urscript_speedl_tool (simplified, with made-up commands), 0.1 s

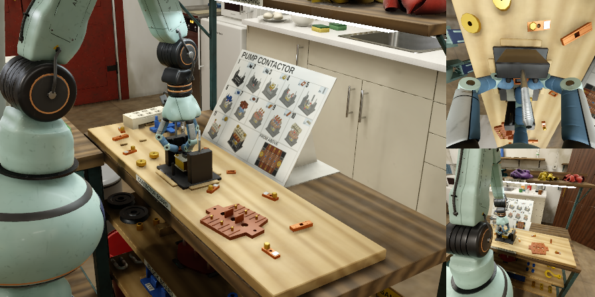R -99 508 1243, 4 100 -1, 100 -4 6, 14, tips 0 -21 133, 18 11 133, -2 1 129. Base. Camera 589, 0 37 93, 100 0 0

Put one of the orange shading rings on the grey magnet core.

speedl(in_tool([0.000, 0.000, 0.000, 0.00, 0.00, 0.00]), a=5)
rq_move(226)
set_thumb([0.000, -0.030, 0.000])
set_index([0.030, 0.010, 0.000])
set_middle([-0.019, 0.016, 0.007])
set_base([0.000, 0.000, 0.00])
